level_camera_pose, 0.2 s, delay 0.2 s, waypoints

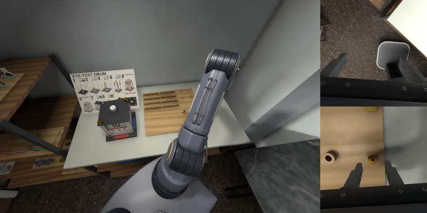R 293 700 528, 0 100 0, 99 0 13, 46. L -549 427 37, 0 100 0, 74 0 67, 110. Base. Head -42 52. Camera 1602, 0 79 62, 100 0 0
R573675382500600500599500513046 L363607259500600500574500567110 B500500500 E500500

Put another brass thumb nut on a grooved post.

R573683382500600501599500513046 E502499
